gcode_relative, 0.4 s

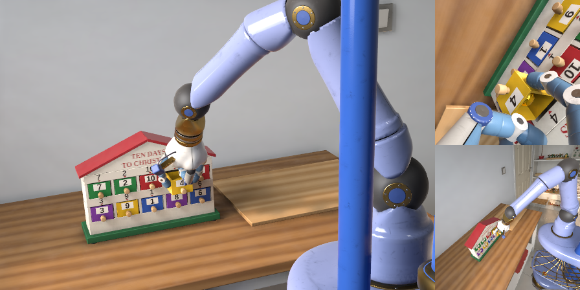R 472 283 132, 46 0 -89, 89 1 46, 49, tips 0 29 102, 31 15 148, -31 15 148. Base. Camera -856 625 683, 90 -29 -32, -32 -95 -5

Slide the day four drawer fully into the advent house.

G91 G1 X24.8 Y0.0 Z0.5 A-0.3 B-0.6 C-0.1 S34.3
